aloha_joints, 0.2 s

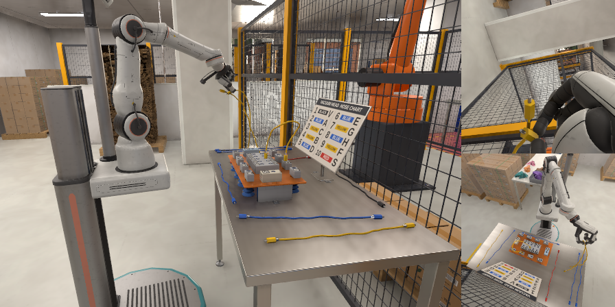R joints -25 -2 110 -103 -34 63, 602 362 1269, 66 19 -73, -2 97 23, 0, tips 22 51 155, 27 77 157, 9 64 90, -15 61 79, -31 59 72. Torso joints 588. Base. Camera 117 -1167 1368, 28 92 -28, 95 -30 -1
[-0.431, -0.029, 1.913, -1.800, -0.594, 1.101, 0.00, 0.022, 0.051, 0.155, 0.027, 0.077, 0.157, 0.009, 0.064, 0.090, -0.015, 0.061, 0.079, -0.031, 0.059, 0.072, 0.588, 0.000, 0.000, 0.000]

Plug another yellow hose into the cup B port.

[-0.415, 0.004, 1.857, -1.769, -0.565, 1.060, 0.00, 0.027, 0.073, 0.143, 0.031, 0.057, 0.144, 0.009, 0.063, 0.090, -0.015, 0.062, 0.079, -0.031, 0.059, 0.073, 0.588, 0.000, 0.000, 0.000]
